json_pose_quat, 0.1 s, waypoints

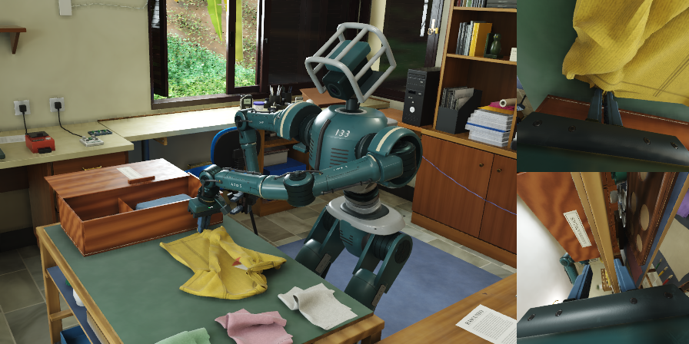R 224 -381 0, 87 49 2, 3 0 -100, 40. L 457 -213 30, 0 -27 -96, 100 0 0, 6. Base. Camera 1235 1148 764, -56 -76 -32, -81 58 3
{"right": {"position": [0.224, -0.381, 0.000], "rotation": [0.615, -0.607, 0.347, -0.363], "gripper": 0.040}, "left": {"position": [0.457, -0.213, 0.030], "rotation": [0.098, 0.702, 0.699, -0.096], "gripper": 0.006}, "base": [0.000, 0.000, 0.000]}

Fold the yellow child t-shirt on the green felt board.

{"right": {"rotation": [0.612, -0.610, 0.350, -0.362]}, "left": {"position": [0.453, -0.213, 0.030], "rotation": [0.099, 0.706, 0.695, -0.094], "gripper": 0.001}}
